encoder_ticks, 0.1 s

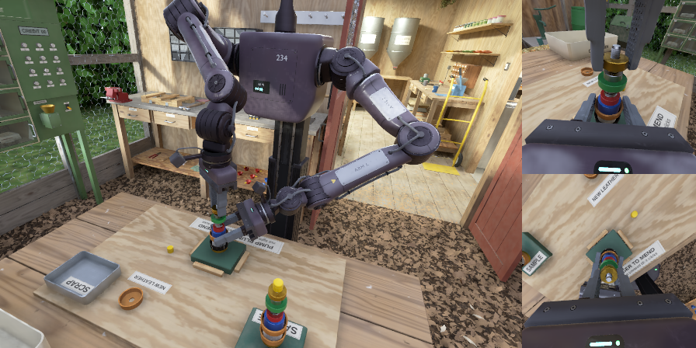R joints 114 -11 -133 75 -48 34 -152, 514 57 172, 0 0 -100, -48 -88 0, 29. L joints 39 53 -88 103 15 -6 54, 517 54 89, 67 -66 -35, -70 -71 1, 48. Torso joints 833. Base. Camera 948 387 540, -80 -40 -45, -47 88 5
3343,1926,533,2897,1503,2438,320,29,2491,2648,1051,3218,2223,1977,2662,48,833,0,0,2048

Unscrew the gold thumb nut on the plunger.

3361,1916,508,2907,1540,2455,218,40,2492,2648,1051,3219,2223,1977,2662,41,833,0,0,2048
